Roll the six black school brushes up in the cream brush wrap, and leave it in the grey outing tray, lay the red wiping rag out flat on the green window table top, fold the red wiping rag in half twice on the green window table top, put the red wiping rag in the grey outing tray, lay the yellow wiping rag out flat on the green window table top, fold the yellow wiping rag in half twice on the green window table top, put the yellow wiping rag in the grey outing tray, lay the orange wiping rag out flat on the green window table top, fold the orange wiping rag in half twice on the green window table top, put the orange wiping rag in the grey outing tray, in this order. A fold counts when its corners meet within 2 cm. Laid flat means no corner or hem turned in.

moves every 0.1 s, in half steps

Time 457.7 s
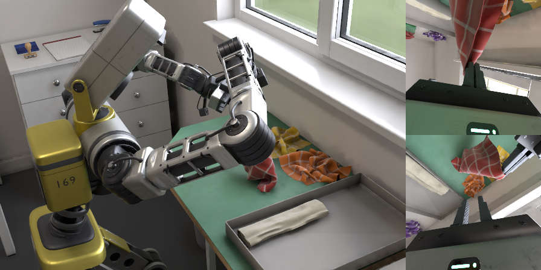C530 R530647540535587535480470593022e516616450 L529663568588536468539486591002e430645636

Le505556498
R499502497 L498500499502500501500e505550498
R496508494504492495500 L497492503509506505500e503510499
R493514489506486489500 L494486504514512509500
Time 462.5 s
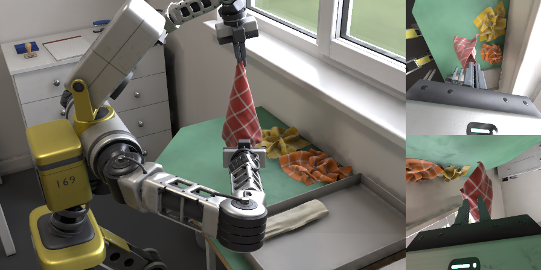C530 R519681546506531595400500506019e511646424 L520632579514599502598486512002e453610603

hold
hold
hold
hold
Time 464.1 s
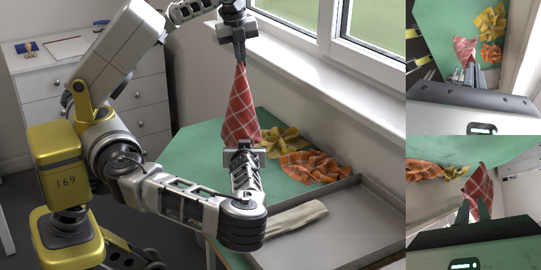C530 R519681546506531595400500506019e511646424 L520632579514599502598486512002e453610603

hold
hold
hold
hold
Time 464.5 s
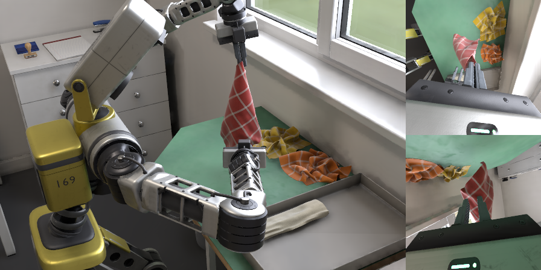C530 R519681546506531595400500506019e511646424 L520632579514599502598486512002e453610603

hold
hold
hold
hold
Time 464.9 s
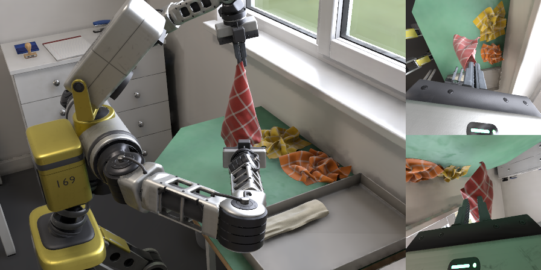C530 R519681546506531595400500506019e511646424 L520632579514599502598486512002e453610603

hold
hold
hold
hold
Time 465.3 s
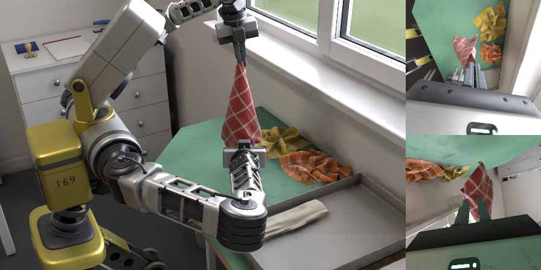C530 R519681546506531595400500506019e511646424 L520632579514599502598486512002e453610603

hold
hold
hold
hold
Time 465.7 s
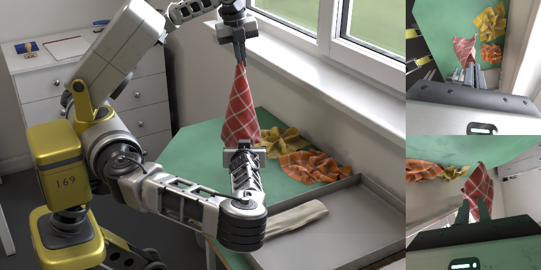C530 R519681546506531595400500506019e511646424 L520632579514599502598486512002e453610603

hold
hold
hold
hold
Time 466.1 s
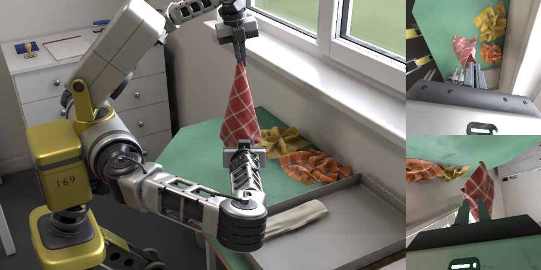C530 R519681546506531595400500506019e511646424 L520632579514599502598486512002e453610603

hold
hold
hold
hold
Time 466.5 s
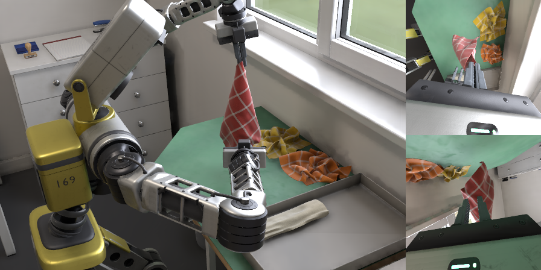C530 R519681546506531595400500506019e511646424 L520632579514599502598486512002e453610603

hold
hold
hold
hold
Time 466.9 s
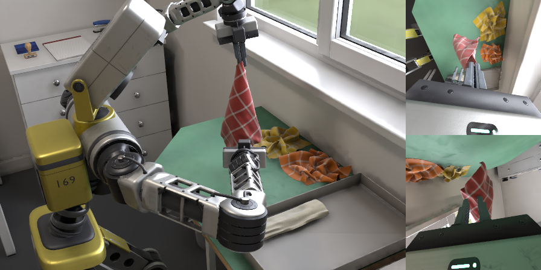C530 R519681546506531595400500506019e511646424 L520632579514599502598486512002e453610603

hold
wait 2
L500500500498494499500
L500500500497486501500
L500500500497482501500
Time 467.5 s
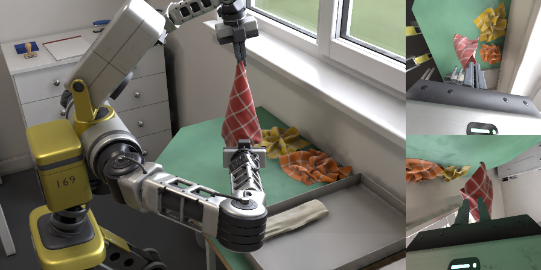C530 R519681546506531595400500506019e511646424 L520632579514599501598486517002e453610604

L500502500498482499500
L500500500498480499500
L499500502496476499500
L500500500496470501500
